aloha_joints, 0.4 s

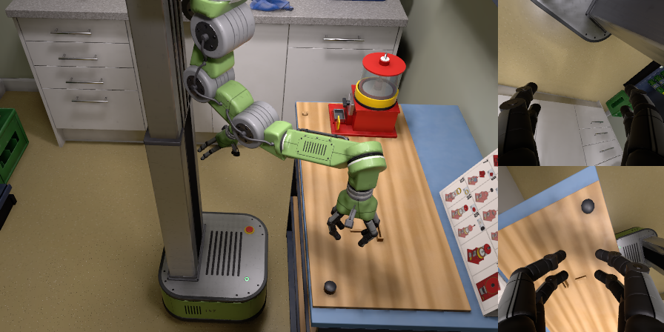R joints 36 -18 71 56 49 -133 -148, 417 -444 991, 4 -3 -100, -94 34 -5, 43, tips 18 -29 146, 18 30 147, -18 29 147, -18 -29 147. L joints -3 -40 42 24 147 62 -150, -2 256 612, -44 24 -87, -80 -55 25, 126, tips 18 74 147, 18 -74 147, -18 -74 147, -18 74 147. Torso joints 831. Base. Camera 176 -1183 1939, -2 71 -70, 100 4 1
[-0.047, -0.704, 0.729, 0.410, 2.570, 1.088, -2.625, 1.00, 0.018, 0.074, 0.147, 0.018, -0.074, 0.147, -0.018, -0.074, 0.147, -0.018, 0.074, 0.147, 0.633, -0.319, 1.231, 0.971, 0.852, -2.315, -2.578, 0.34, 0.018, -0.029, 0.146, 0.018, 0.030, 0.147, -0.018, 0.029, 0.147, -0.018, -0.029, 0.147, 0.831, 0.000, 0.000, 0.000]

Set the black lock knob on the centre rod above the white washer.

[-0.042, -0.704, 0.728, 0.410, 2.567, 1.087, -2.627, 1.00, 0.018, 0.074, 0.147, 0.018, -0.074, 0.147, -0.018, -0.074, 0.147, -0.018, 0.074, 0.147, 0.805, -0.159, 1.051, 0.876, 0.777, -2.200, -2.705, 0.34, 0.018, -0.029, 0.146, 0.018, 0.030, 0.147, -0.018, 0.030, 0.147, -0.018, -0.029, 0.147, 0.831, 0.000, 0.000, 0.000]
